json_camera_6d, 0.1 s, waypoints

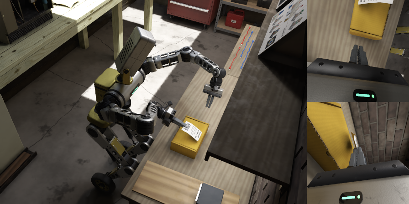R 173 133 1623, 87 48 -13, 24 -63 -74, 0. L 331 21 1716, -23 91 35, -90 -34 28, 4. Base. Camera 1347, 5 -72 -70
{"right": {"position": [0.173, 0.133, 1.623], "rotation": [0.434, -0.613, 0.661, 0.238, -0.629, -0.740], "gripper": 0.000}, "left": {"position": [0.331, 0.021, 1.716], "rotation": [-0.371, 0.253, -0.894, -0.899, -0.338, 0.277], "gripper": 0.004}, "base": [0.000, 0.000, 0.000]}

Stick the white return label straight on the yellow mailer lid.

{"right": {"position": [0.173, 0.133, 1.622], "rotation": [0.434, -0.612, 0.661, 0.239, -0.629, -0.739], "gripper": 0.000}, "left": {"position": [0.331, 0.022, 1.716], "rotation": [-0.370, 0.253, -0.894, -0.899, -0.338, 0.277], "gripper": 0.007}, "base": [0.001, 0.000, 0.000]}
